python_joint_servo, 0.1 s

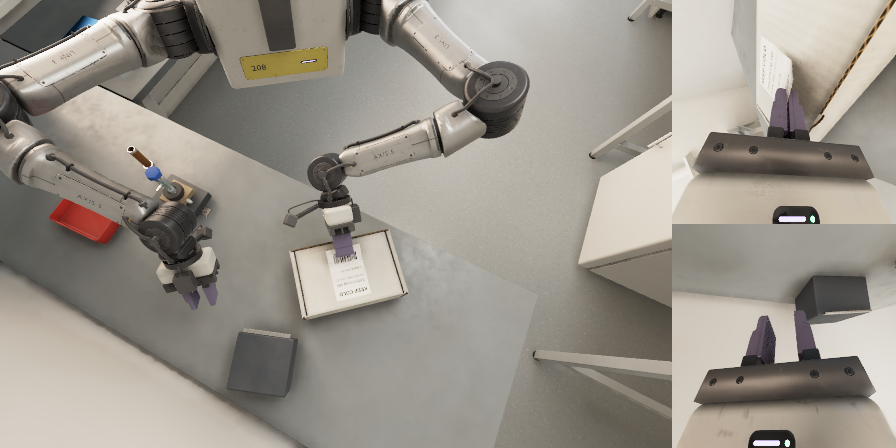R joints 113 46 -124 109 58 -51 75, 610 -244 905, 64 3 -77, -5 100 0, 27. L joints 101 23 -114 117 33 -82 21, 559 61 901, 84 5 -55, -55 -3 -84, 0. Torso joints 200. Base. Camera 723 7 1570, -32 7 -95, 17 98 1
right.servo_j([1.970, 0.804, -2.170, 1.900, 1.017, -0.886, 1.310])
right.gripper.move(0.027)
left.servo_j([1.769, 0.404, -1.986, 2.043, 0.585, -1.435, 0.364])
left.gripper.move(0.000)
torso.move(0.200)
base.move(0.000, 0.000, 0.000)

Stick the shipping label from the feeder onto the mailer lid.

left.servo_j([1.769, 0.404, -1.985, 2.042, 0.587, -1.434, 0.362])
left.gripper.move(0.014)
